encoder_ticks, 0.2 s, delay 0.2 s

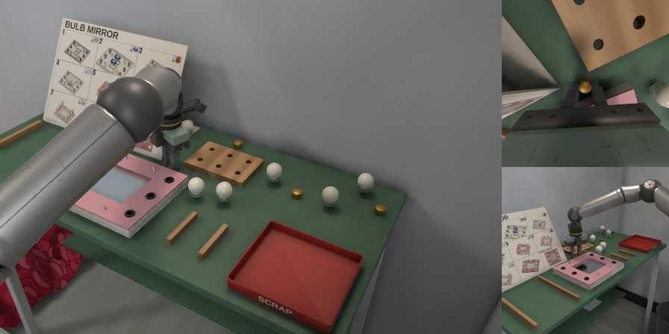R joints 19 62 51 73 -49 66 -123, 673 83 16, 0 0 -100, -38 -93 0, 24. Torso joints 414. Base. Camera -82 -535 702, 72 37 -58, 48 -88 3
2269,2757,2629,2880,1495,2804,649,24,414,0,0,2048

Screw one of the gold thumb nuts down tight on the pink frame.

2281,2719,2643,2907,1513,2817,655,13,414,0,0,2048
